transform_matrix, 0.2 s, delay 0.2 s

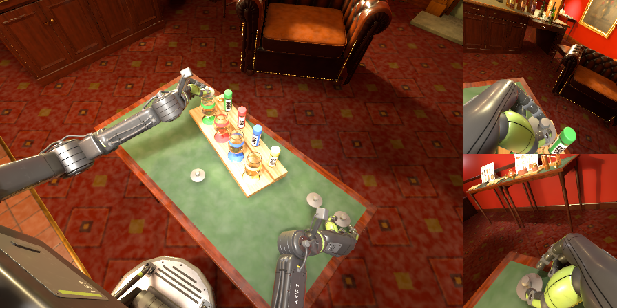R 544 -445 850, 81 -6 -58, -6 -100 1, 19, tips 15 23 124, 15 70 125, 6 43 74, -10 40 66, -21 39 60. L 700 136 984, 73 -38 -57, -46 -89 0, 4, tips 15 -33 124, 16 -58 126, 7 -45 63, -10 -43 56, -22 -42 51. Base. Camera 189 -252 1578, 47 26 -85, 50 -87 1
right matrix: 0.581 -0.062 0.812 0.544 -0.026 -0.998 -0.058 -0.445 0.814 0.013 -0.581 0.850; gripper: 0.019; thumb: 0.015 0.023 0.124; index: 0.015 0.070 0.125; middle: 0.006 0.043 0.074; ring: -0.010 0.040 0.066; little: -0.021 0.039 0.060
left matrix: 0.507 -0.460 0.729 0.700 -0.263 -0.888 -0.378 0.136 0.821 0.000 -0.571 0.984; gripper: 0.004; thumb: 0.015 -0.033 0.124; index: 0.016 -0.058 0.126; middle: 0.007 -0.045 0.063; ring: -0.010 -0.043 0.056; little: -0.022 -0.042 0.051
base: 0.000 0.000 0.000

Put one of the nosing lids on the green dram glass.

right matrix: 0.580 -0.062 0.812 0.567 -0.025 -0.998 -0.059 -0.447 0.814 0.014 -0.581 0.830; gripper: 0.006; thumb: 0.015 0.034 0.122; index: 0.016 0.059 0.123; middle: 0.006 0.043 0.072; ring: -0.010 0.040 0.064; little: -0.021 0.039 0.058
left matrix: 0.498 -0.460 0.735 0.700 -0.277 -0.888 -0.369 0.136 0.822 -0.020 -0.569 0.972; gripper: 0.000; thumb: 0.016 -0.040 0.122; index: 0.017 -0.050 0.124; little: -0.022 -0.042 0.052
